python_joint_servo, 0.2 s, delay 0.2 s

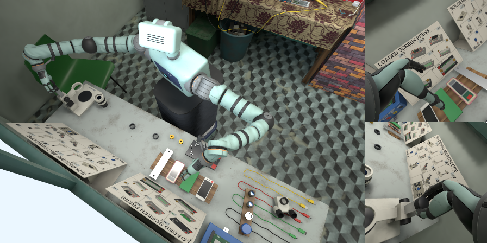R joints 84 67 -40 38 142 -113 -30, 624 -442 236, 0 0 -100, 51 86 0, 30, tips 12 18 105, 18 60 106, 3 60 105. L joints -28 80 56 119 116 -76 49, 404 435 229, 5 -31 -95, -100 -10 -2, 81, tips 13 10 103, 18 -89 104, 3 -90 105. Torso joints 171. Base. Camera 558 625 1159, -29 -37 -89, -72 69 -5
right.servo_j([1.467, 1.168, -0.698, 0.664, 2.486, -1.966, -0.518])
right.gripper.move(0.030)
right.move_thumb(0.012, 0.018, 0.105)
right.move_index(0.018, 0.060, 0.106)
right.move_middle(0.003, 0.060, 0.105)
left.servo_j([-0.492, 1.399, 0.977, 2.082, 2.033, -1.323, 0.846])
left.gripper.move(0.081)
left.move_thumb(0.013, 0.010, 0.103)
left.move_index(0.018, -0.089, 0.104)
left.move_middle(0.003, -0.090, 0.105)
torso.move(0.171)
base.move(0.000, 0.000, 0.000)

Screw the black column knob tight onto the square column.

right.servo_j([1.294, 1.445, -0.792, 1.289, 2.025, -1.352, 0.283])
right.gripper.move(0.011)
right.move_thumb(0.017, 0.053, 0.090)
right.move_index(0.017, 0.036, 0.097)
right.move_middle(0.004, 0.049, 0.101)
left.servo_j([-0.491, 1.400, 0.975, 2.081, 2.032, -1.322, 0.845])
